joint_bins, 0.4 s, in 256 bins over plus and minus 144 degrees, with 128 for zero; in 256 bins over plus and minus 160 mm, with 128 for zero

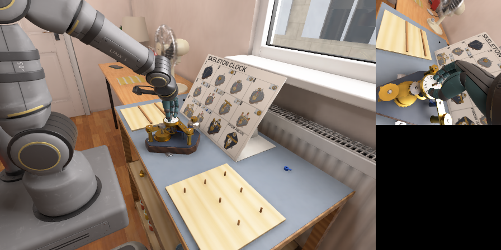R joints 8 -6 18 133 49 30 -74, 396 134 107, 1 0 -100, 71 71 1, 22, tips 13 22 104, 20 57 105, 5 56 105. Torso joints 450. Base. Camera 154 -435 428, 41 76 -50, 88 -47 1

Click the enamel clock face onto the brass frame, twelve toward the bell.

128 126 128 127 126 130 131 56 128 128 128 128 128 128 128 128 128 128 128 128 128
